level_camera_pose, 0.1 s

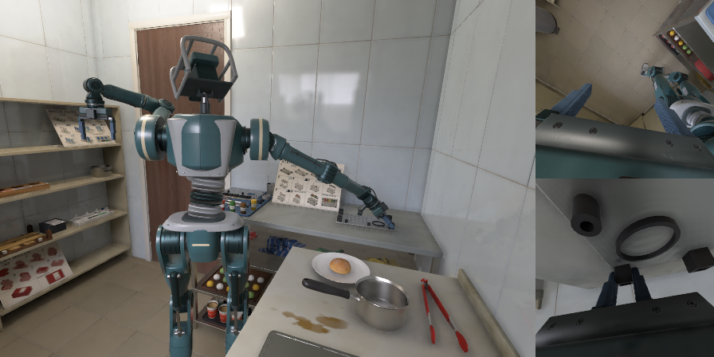R 631 488 1229, 67 71 -23, 32 0 95, 25. L -723 93 1142, 0 100 0, 100 0 8, 110. Base. Camera 519, 1 22 98, 100 -3 0
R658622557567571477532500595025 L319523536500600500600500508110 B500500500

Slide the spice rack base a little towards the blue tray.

R654622555565571473539500592000 L319523535500600500600500508110
